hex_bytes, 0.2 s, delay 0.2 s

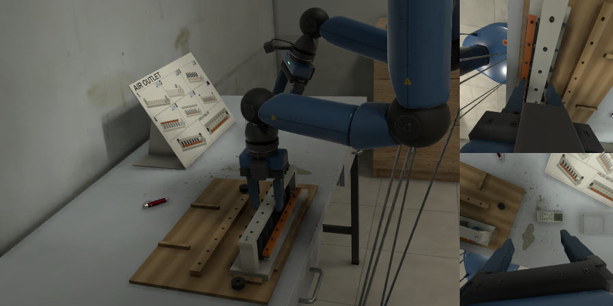R 101 428 1333, -39 91 15, -15 -23 96, 94. L 26 548 987, 0 100 0, -94 0 35, 44. Base. Camera 645, -4 39 92, 99 10 0

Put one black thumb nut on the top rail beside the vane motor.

8008008008008008000007E880A7847F27E4839896800800800
